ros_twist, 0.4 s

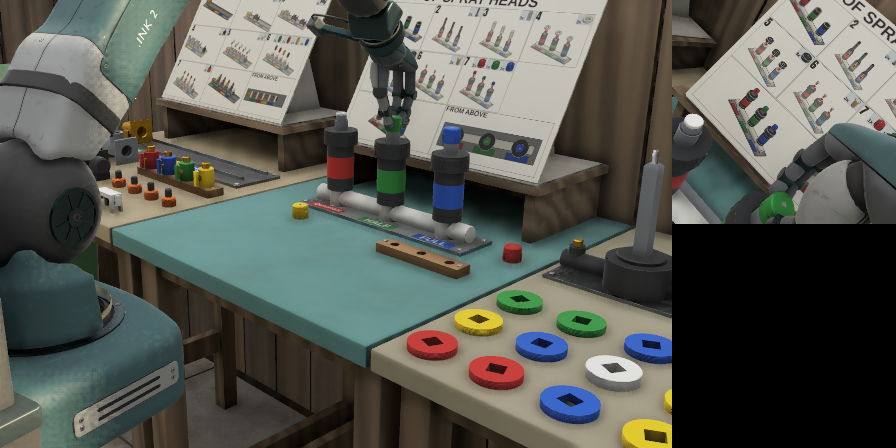R 743 54 172, 6 7 -100, 100 -4 6, 17, tips 9 33 123, 20 63 126, 8 66 125. Base. Camera -338 -580 413, 78 53 -32, 56 -83 1

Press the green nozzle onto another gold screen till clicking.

twist: {linear: {x: 0.008, y: 0.001, z: 0.041}, angular: {x: 0.00, y: 0.00, z: 0.00}}
gripper: {position: 0.002}
thumb: {thumb_x: 0.000, thumb_y: 0.000, thumb_z: 0.000}
index: {index_x: 0.000, index_y: 0.000, index_z: 0.000}
middle: {middle_x: 0.000, middle_y: 0.000, middle_z: 0.000}
cmd_vel: {linear: {x: 0.000, y: 0.000}, angular: {z: 0.000}}
